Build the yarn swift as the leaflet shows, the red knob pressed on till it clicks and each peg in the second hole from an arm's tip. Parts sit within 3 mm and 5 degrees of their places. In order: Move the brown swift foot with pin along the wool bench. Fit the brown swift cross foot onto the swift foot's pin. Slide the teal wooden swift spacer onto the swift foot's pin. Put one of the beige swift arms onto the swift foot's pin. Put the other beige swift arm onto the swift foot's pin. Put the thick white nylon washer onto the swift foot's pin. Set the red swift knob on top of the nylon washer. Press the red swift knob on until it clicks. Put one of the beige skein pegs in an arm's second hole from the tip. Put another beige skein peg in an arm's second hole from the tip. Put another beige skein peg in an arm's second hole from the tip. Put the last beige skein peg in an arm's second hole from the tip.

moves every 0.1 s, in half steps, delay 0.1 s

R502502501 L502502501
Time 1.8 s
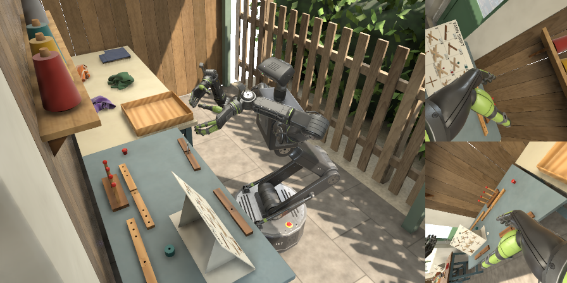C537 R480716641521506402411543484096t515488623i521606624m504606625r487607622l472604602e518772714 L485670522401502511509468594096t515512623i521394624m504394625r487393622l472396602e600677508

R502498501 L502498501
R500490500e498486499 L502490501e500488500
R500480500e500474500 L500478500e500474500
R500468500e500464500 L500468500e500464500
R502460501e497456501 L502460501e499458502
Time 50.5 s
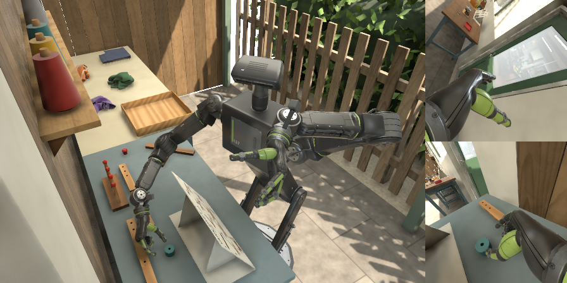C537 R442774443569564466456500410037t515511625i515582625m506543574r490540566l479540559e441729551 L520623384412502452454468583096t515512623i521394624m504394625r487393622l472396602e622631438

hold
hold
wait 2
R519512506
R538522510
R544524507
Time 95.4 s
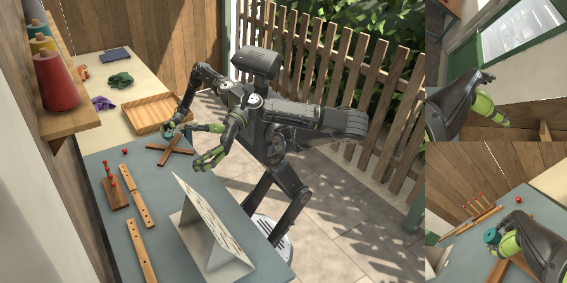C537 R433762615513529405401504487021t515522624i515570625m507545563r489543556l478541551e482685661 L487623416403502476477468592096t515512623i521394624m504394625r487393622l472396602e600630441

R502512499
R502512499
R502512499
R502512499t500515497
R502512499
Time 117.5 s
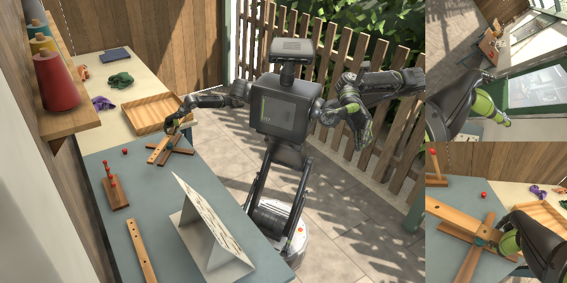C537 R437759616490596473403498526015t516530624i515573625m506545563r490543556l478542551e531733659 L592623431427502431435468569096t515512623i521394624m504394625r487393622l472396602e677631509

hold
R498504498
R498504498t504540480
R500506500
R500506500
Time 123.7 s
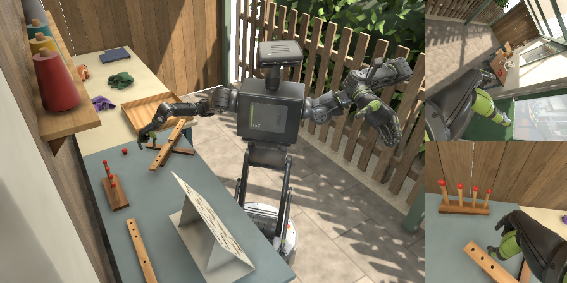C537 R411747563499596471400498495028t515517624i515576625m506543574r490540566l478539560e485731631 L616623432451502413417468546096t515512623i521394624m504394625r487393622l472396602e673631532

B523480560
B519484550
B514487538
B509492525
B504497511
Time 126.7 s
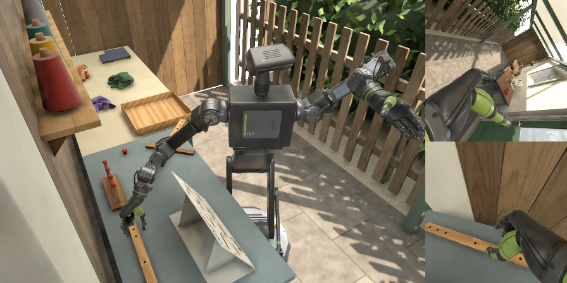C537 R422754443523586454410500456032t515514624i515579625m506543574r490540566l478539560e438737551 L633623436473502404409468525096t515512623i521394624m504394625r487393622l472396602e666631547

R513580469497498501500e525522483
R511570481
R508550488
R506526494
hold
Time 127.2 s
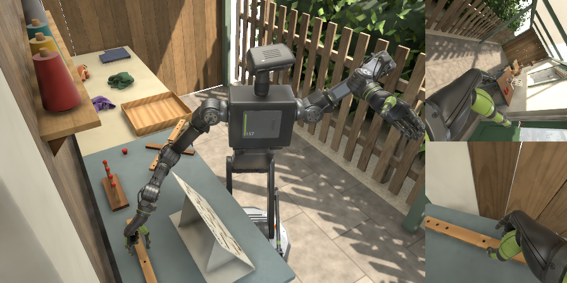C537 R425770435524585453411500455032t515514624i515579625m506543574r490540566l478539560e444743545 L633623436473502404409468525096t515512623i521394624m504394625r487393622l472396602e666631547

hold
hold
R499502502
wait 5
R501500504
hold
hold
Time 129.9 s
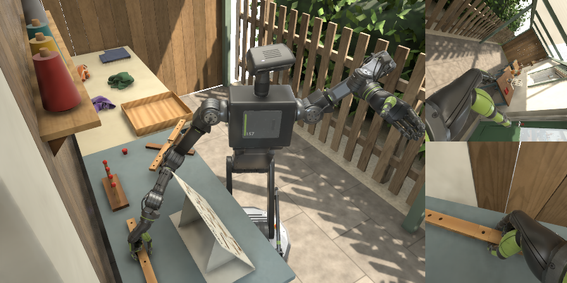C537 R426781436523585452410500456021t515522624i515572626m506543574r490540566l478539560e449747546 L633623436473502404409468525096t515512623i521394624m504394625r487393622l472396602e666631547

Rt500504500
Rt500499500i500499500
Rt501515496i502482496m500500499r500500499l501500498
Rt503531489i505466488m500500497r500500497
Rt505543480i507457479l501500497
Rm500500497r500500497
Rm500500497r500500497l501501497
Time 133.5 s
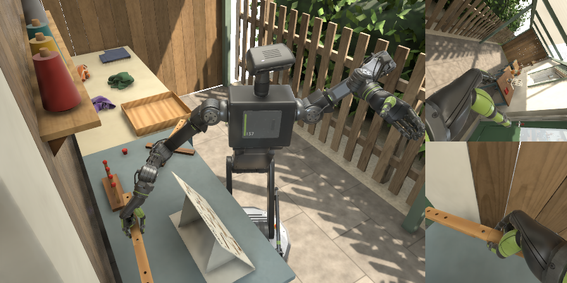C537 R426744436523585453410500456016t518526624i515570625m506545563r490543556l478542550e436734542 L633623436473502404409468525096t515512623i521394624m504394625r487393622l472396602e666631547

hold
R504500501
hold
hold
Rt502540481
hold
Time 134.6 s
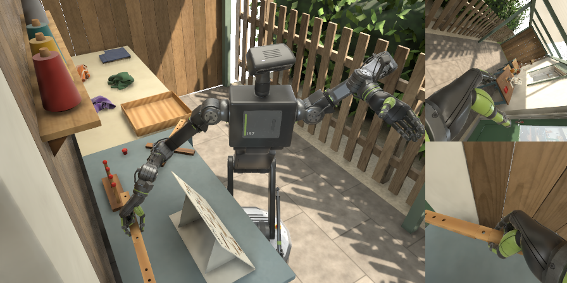C537 R424744439522585452409500458016t515526624i515570625m506545563r490543556l478542550e437734543 L631623434470502405409468528096t515512623i521394624m504394625r487393622l472396602e667631545

B499521460
B500525452
B500529444
B500532438
B501535432
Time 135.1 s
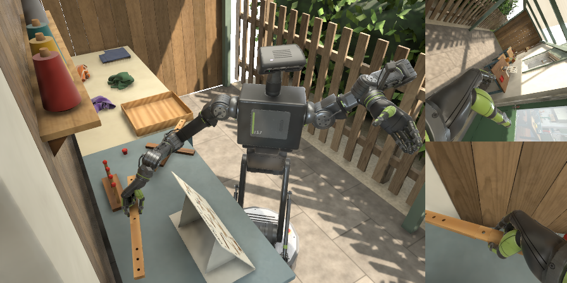C537 R418744464513585449403500476016t515526624i515570625m506545563r490543556l478542550e448734562 L621623421454502411416468543096t515512623i521394624m504394625r487393622l472396602e676631526

B501537428
B501539424
B501541422
B501541421
B501541420
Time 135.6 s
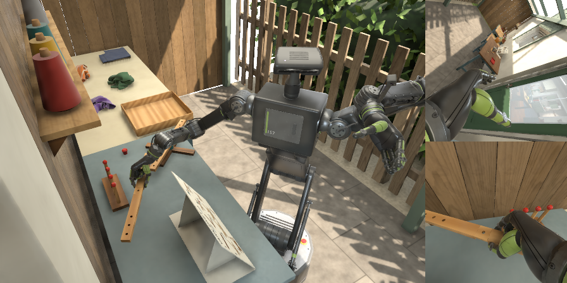C537 R418744499500585447400500501016t515526624i515570625m506545563r490543556l478542550e474734588 L603623406433502426429468563096t515512623i521394624m504394625r487393622l472396602e682631490

B501540421
B501540423
B501538426
B501536431
B500533436
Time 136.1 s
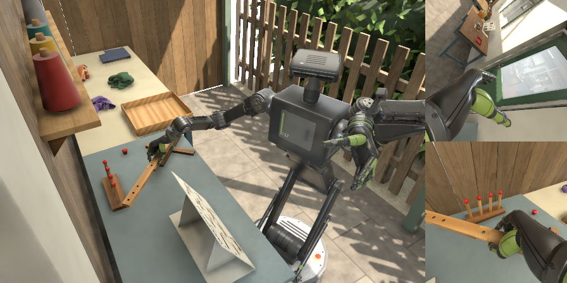C537 R430744542482585450406500533016t515526624i515570625m506545563r490543556l478542550e508734608 L575623395412502452454468583096t515512623i521394624m504394625r487393622l472396602e678631452

B500530442
B500526449
B500522457
B500518465
B500514474
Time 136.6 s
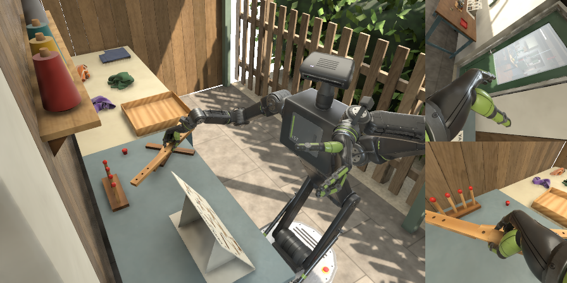C537 R443744565473585455414500551016t515526624i515570625m506545563r490543556l478542550e535734614 L557623392405502470471468590096t515512623i521394624m504394625r487393622l472396602e669631427

B500509483
B500504492
R500500503
hold
hold
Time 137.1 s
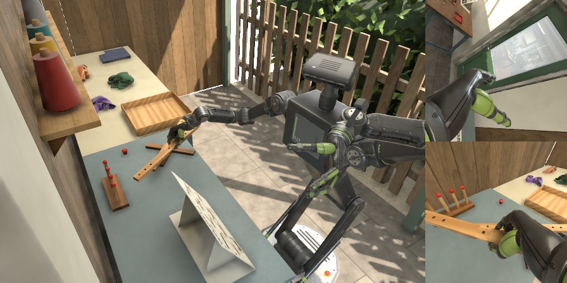C537 R447744570471585456416500555016t515526624i515570625m506545563r490543556l478542550e543734615 L553623392403502474475468591096t515512623i521394624m504394625r487393622l472396602e665631420

hold
hold
R502502509500508500500
R504504520500518500500
R505508530498526501500
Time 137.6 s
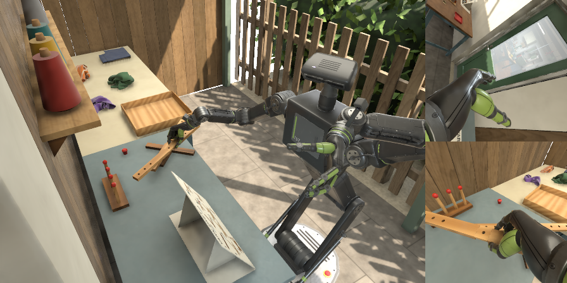C537 R446744571469585457419500558016t515526624i515570625m506545563r490543556l478542550e542734615 L553623392403502474475468591096t515512623i521394624m504394625r487393622l472396602e665631420

R504510536500530503500
R504510539500532503500
R504508539498534501500
R502508540500534500500
R501510538500534500500
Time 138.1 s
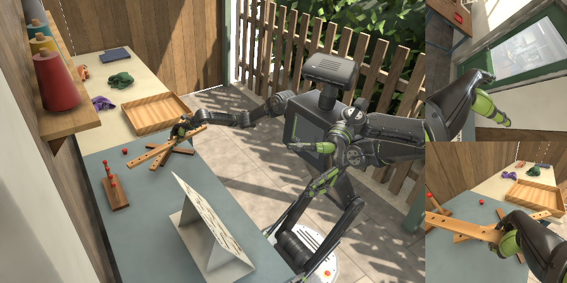C537 R446746582457584467440500580016t515526624i515570625m506545563r490543556l478542550e545738612 L553623392403502474475468591096t515512623i521394624m504394625r487393622l472396602e665631420

R501512538501536502500e494506490
R502510537501536502500
R502510537498534501500
R502510537498534501500
R502510540501534502500
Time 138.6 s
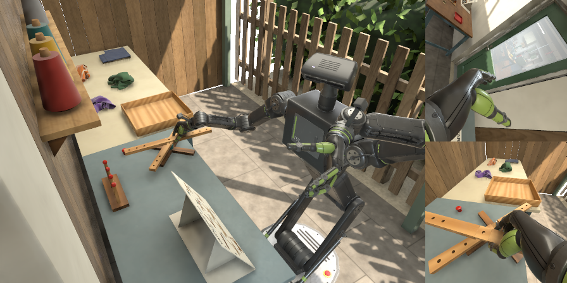C537 R445749593447583483469500595016t515526624i515570625m506545563r490543556l478542550e543740608 L553623392403502474475468591096t515512623i521394624m504394625r487393622l472396602e665631420

R501510538501534502500
R500510537500534500500
R501508538498534501500
R501510538500534503500e483494486
R502512537501534502500e480492486
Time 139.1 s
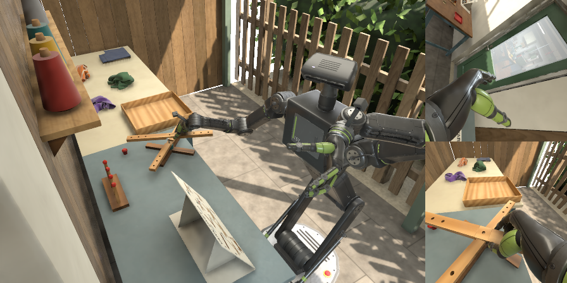C537 R445751605444583501502500600016t514527624i515570625m506545563r490543556l478542550e540741603 L553623392403502474475468591096t515512623i521394624m504394625r487393622l472396602e665631420

R501516536501534502500e480496483
R500524531500530500500
R501532523500520500500
R502536512501510502500
R503524503
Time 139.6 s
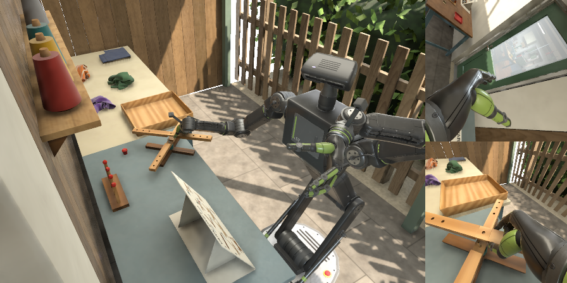C537 R444758614446582516527500596016t514527624i515570625m506545563r490543556l478542550e535740599 L553623392403502474475468591096t515512623i521394624m504394625r487393622l472396602e665631420

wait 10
R503498500
hold
hold
R501500502
hold
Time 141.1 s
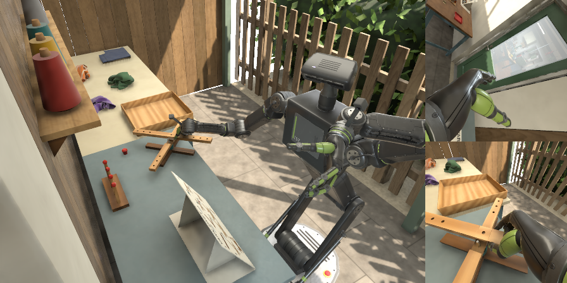C537 R444760614445582516528499596016t514527624i515570625m506545563r490543556l478542550e536741598 L553623392403502474475468591096t515512623i521394624m504394625r487393622l472396602e665631420

R502498499t507540482
R495498491
R487498482501500504500
R485500479
R488500479503502503500
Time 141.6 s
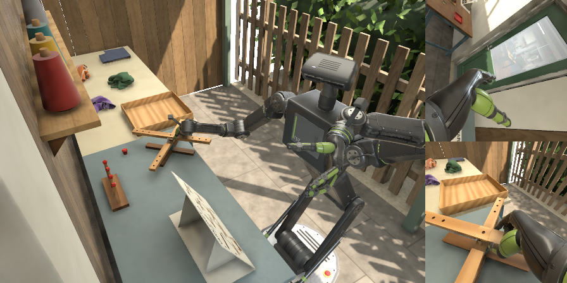C537 R442760612445582517528499596016t515526624i515570625m506545563r490543556l478542550e535741596 L553623392403502474475468591096t515512623i521394624m504394625r487393622l472396602e665631420

R494498487
hold
hold
hold
hold
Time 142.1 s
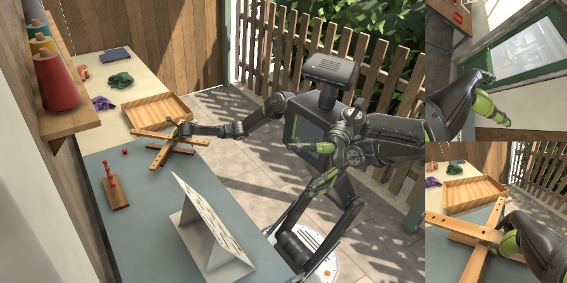C537 R440760610444581518529499596016t516526624i515570625m506545563r490543556l478542550e533741594 L553623392403502474475468591096t515512623i521394624m504394625r487393622l472396602e665631420

hold
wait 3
R502500499501498502500
R503504495
R505504493503498503500
R505504496
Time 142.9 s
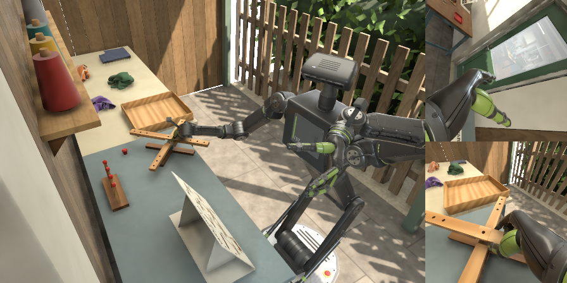C537 R440760609443580518528498596016t516526624i515570625m506545563r490543556l478542550e533741594 L553623392403502474475468591096t515512623i521394624m504394625r487393622l472396602e665631420

R503504500
R501504502
R501504502
R501502502
R503502503
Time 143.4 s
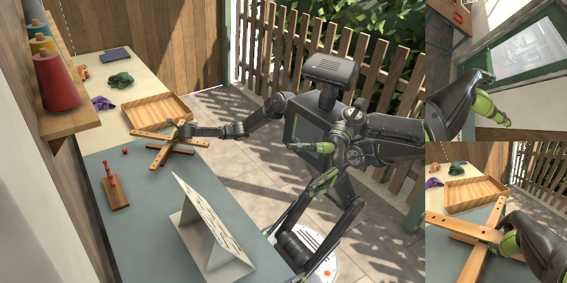C537 R440761609443580518527498596016t516526624i515570625m506545563r490543556l478542550e534742594 L553623392403502474475468591096t515512623i521394624m504394625r487393622l472396602e665631420

R503504503
hold
R501504502
R501506502
R503508500
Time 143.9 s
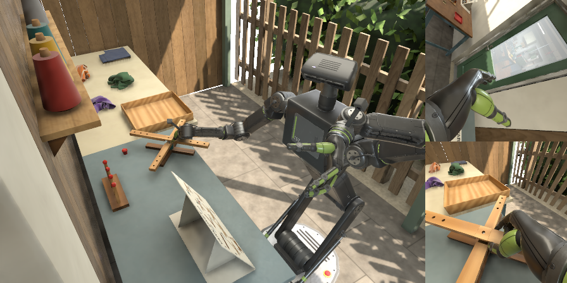C537 R440762609442580518527498596016t516526624i515570625m506545563r490543556l478542550e534742594 L553623392403502474475468591096t515512623i521394624m504394625r487393622l472396602e665631420

R503510500
R502510499
R503510497
R502508499
R503510500
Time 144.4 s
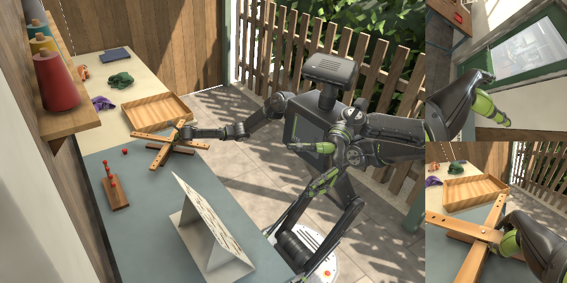C537 R440765609443580518527498596016t516526624i515570625m506545563r490543556l478542550e535742593 L553623392403502474475468591096t515512623i521394624m504394625r487393622l472396602e665631420

R503510500
R503510500
R502508499
R502510499
R503514500
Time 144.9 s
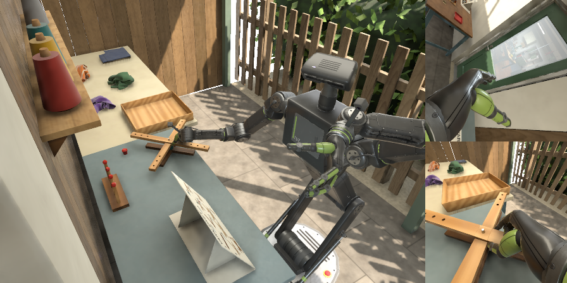C537 R440767609442580518527498596016t516526624i515570625m506545563r490543556l478542550e535743593 L553623392403502474475468591096t515512623i521394624m504394625r487393622l472396602e665631420

R503500500
R500498500t503540481
hold
hold
hold
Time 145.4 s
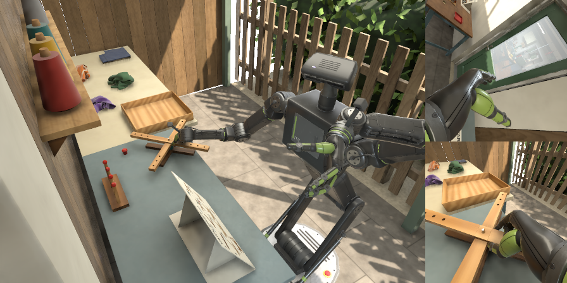C537 R440767609442580518527498596016t516526624i515570625m506545563r490543556l478542550e535743593 L553623392403502474475468591096t515512623i521394624m504394625r487393622l472396602e665631420

hold
R503498500
R503496500
hold
hold
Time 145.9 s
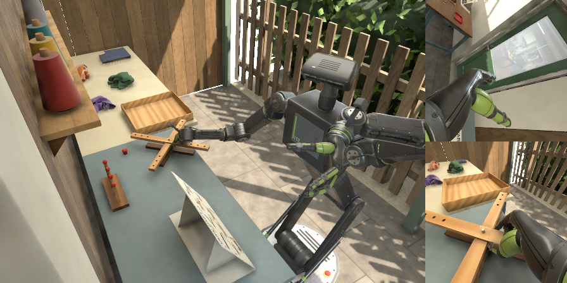C537 R441767609443580518527498596016t515526624i515570625m506545563r490543556l478542550e535743593 L553623392403502474475468591096t515512623i521394624m504394625r487393622l472396602e665631420

hold
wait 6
R503502500
R503506500
R503510500
R502512499
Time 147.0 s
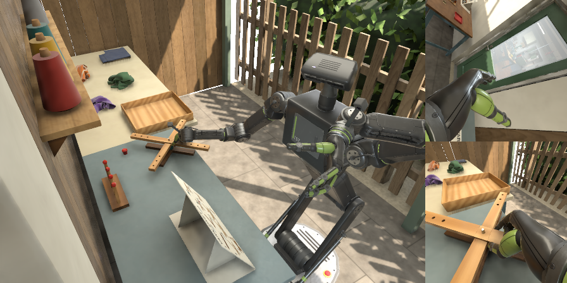C537 R440767609443580518527498596016t515526624i515570625m506545563r490543556l478542550e535743593 L553623392403502474475468591096t515512623i521394624m504394625r487393622l472396602e665631420

R502510499
R503506500500498500500
R503506500
R503508500
hold
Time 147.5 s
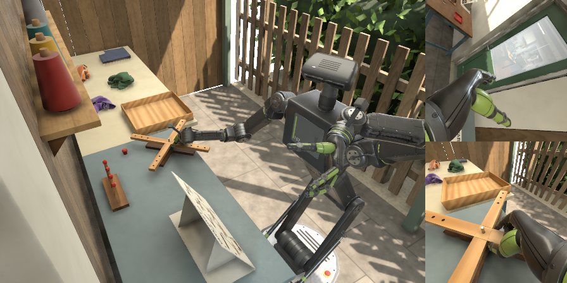C537 R440769609442580518527498596016t515526624i515570625m506545563r490543556l478542550e536744592 L553623392403502474475468591096t515512623i521394624m504394625r487393622l472396602e665631420

R502508499
hold
R501500502500500500500
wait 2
R503502500
hold
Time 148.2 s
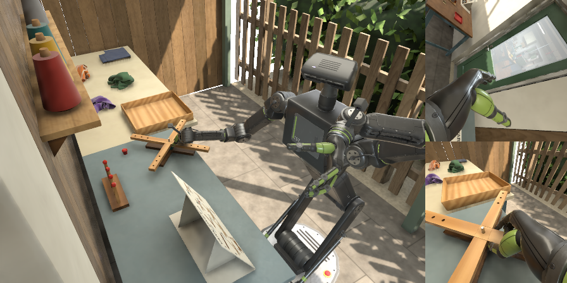C537 R440769609442580518527498596016t515527624i515570625m506545563r490543556l478542550e536744592 L553623392403502474475468591096t515512623i521394624m504394625r487393622l472396602e665631420

hold
Rt503532488i505464485
Rt501513497i502485497
Rt500499500i500501500
Rt500498500i499503500
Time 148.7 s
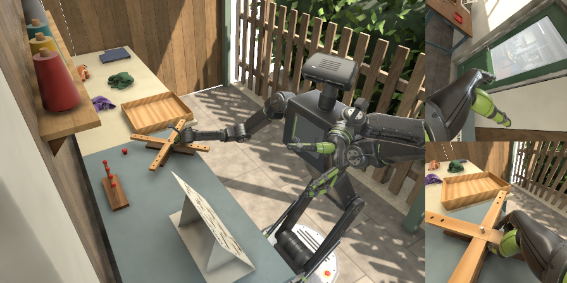C537 R441769609442580518527498596018t516525624i516571625m506545563r490543556l478542550e536744592 L553623392403502474475468591096t515512623i521394624m504394625r487393622l472396602e665631420

Rt500496500i500505500
Rt499491500i499507500m500499505r500499502l500499502
Rm500498507r500498506l501498506
Rt500496500i499500500m500498508r500499504
R500498500m500500506r500497504l501498508
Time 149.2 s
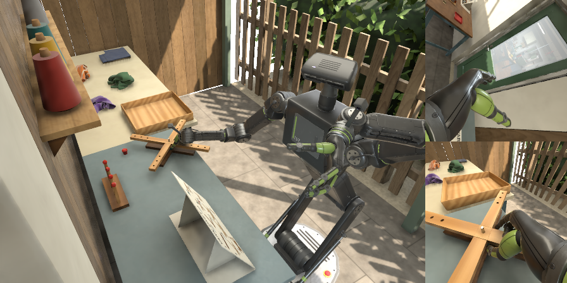C537 R441769609442580518527498596030t515516624i515579626m506543568r490541560l478540554e536744592 L553623392403502474475468591096t515512623i521394624m504394625r487393622l472396602e665631420

R503478500m500500504r500498504l501499508
R507456499
R507446499500500500500l500500501
R507452499m500500501r500501501
R504470499r500501501l500500498
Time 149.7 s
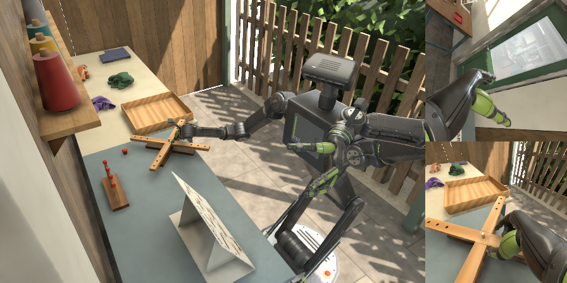C537 R442760609442580518527498596028t515517624i515576626m506543573r490539565l479539562e535743593 L553623392403502474475468591096t515512623i521394624m504394625r487393622l472396602e665631420

hold
Rr500500501
Rl500500499
Rt500501500
Rt500498501i500504501
Rt500490502i500513501
Rt500479501i500522500
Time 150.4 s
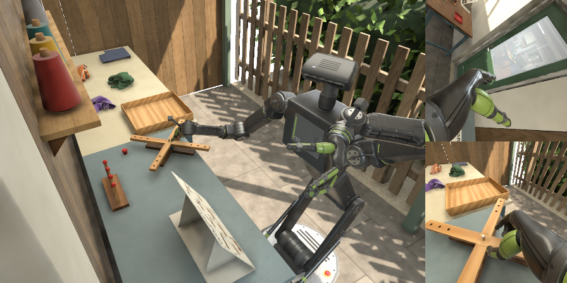C537 R442757609442580518527498596030t515516625i515579626m506543574r490540566l478539560e534742594 L553623392403502474475468591096t515512623i521394624m504394625r487393622l472396602e665631420

Rt500475498i500523497
Rt500481497i501516497
hold
hold
hold
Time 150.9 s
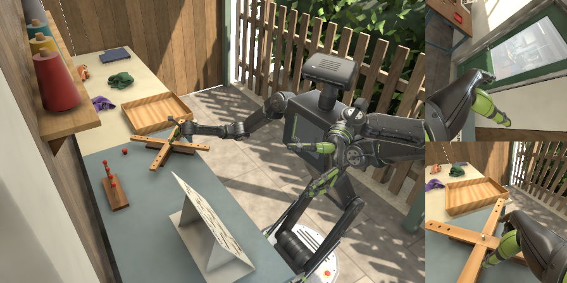C537 R442757609443580518527498596071t515488623i515605624m506543574r490540566l478539560e534742594 L553623392403502474475468591096t515512623i521394624m504394625r487393622l472396602e665631420

R507502489500492503500t500504501i499495501
R512504477502484506500t500512501i499488501
R516506466502476509500t500514501i500488501
R518506459502470512500t500512498i500491499e545516525
R519506455503468513500t500510492i500490489e547514528
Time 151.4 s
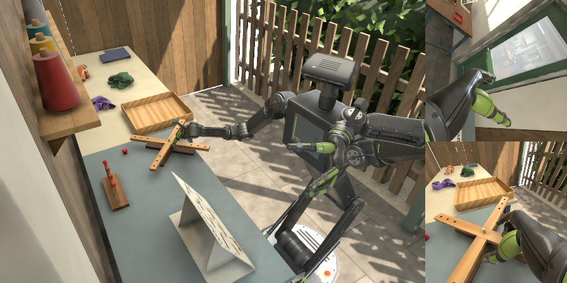C537 R444758602437577510513497599052t515500624i515592626m506543574r490540566l478539560e539745596 L553623392403502474475468591096t515512623i521394624m504394625r487393622l472396602e665631420

R518508453503468513500t500512485i500488484e546512527
R518510453502466512500t500510485i501490484
R518508453502466512500t501507493i501497496
R518508453502466512500t500508497i501494499m500500499r500500499l501501499
R517508452502464509500t500503498i500497499m500501500r500501500l501500500
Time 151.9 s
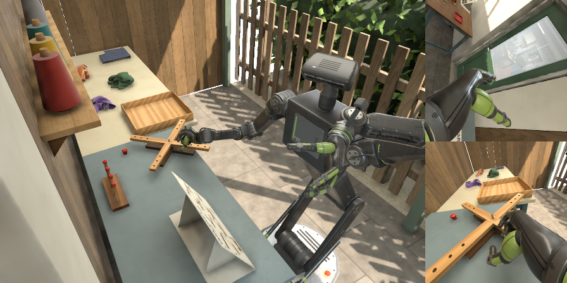C537 R449760588428569490481495598030t516516609i516578610m506543574r490540566l478539560e552748603 L553623392403502474475468591096t515512623i521394624m504394625r487393622l472396602e665631420

R517506452501464504500t500505499i501495498m500500499r500500499l500500499e526490531
R516506450500464500500t502516494i503485492m500500497r500501498l500500498e517486533
R516506450502464499500t501499499i500501499m500500501r500500501l500500501e510484531
R516508450500464497500l500500501e508482528
R514506452500464497500m500500502e503480529
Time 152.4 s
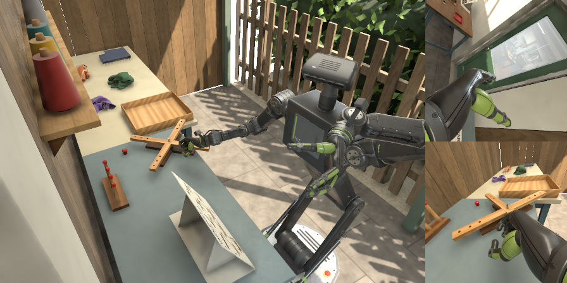C537 R453761575433568470453493588011t517528605i518566605m506543572r490541564l479539558e559746611 L553623392403502474475468591096t515512623i521394624m504394625r487393622l472396602e665631420

R514506452500464497500e499478527
R513506450502464499500e493476526
R513506450502464499500e489474525
R514506449502464496500e485474523
R513506447502464496500e478472521
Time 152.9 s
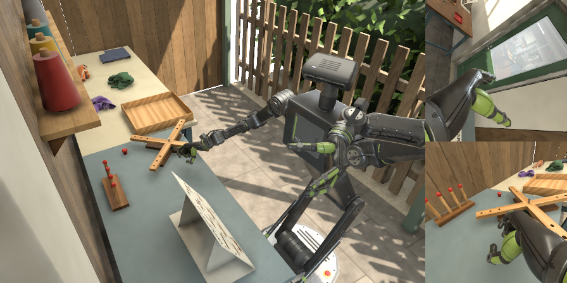C537 R458763559451571449423493564026t517519606i516575608m506543574r490540566l478539560e558740618 L553623392403502474475468591096t515512623i521394624m504394625r487393622l472396602e665631420

R512506448505466496500e471468519
R512506448509466495500
R510504450510466494500
R511504451513468494500
R513504450515468493500
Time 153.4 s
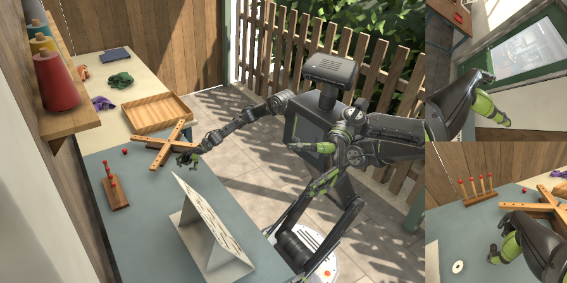C537 R462765544473577442407494535026t517519606i516575608m506543574r490540566l478539560e550732621 L553623392403502474475468591096t515512623i521394624m504394625r487393622l472396602e665631420

R513504450515468493500
R511504451515468493500
R510506450513468494500
R512514446513470494500
R512524446512474495500
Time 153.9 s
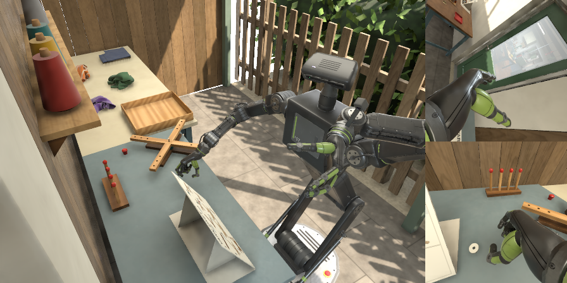C537 R466767531495586449400498505026t517519606i516575608m506543574r490540566l478539560e538727618 L553623392403502474475468591096t515512623i521394624m504394625r487393622l472396602e665631420

R508532457507484496500
R507536471503494497500
R504524486500498500500
hold
hold
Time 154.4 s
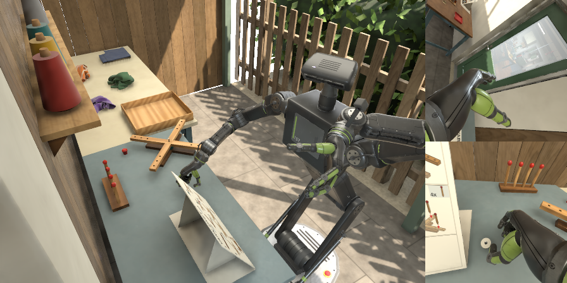C537 R468774523503588453400500495026t517519606i516575608m506543574r490540566l478539560e534731610 L553623392403502474475468591096t515512623i521394624m504394625r487393622l472396602e665631420

hold
hold
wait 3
R508514491
R513528478
R515536474
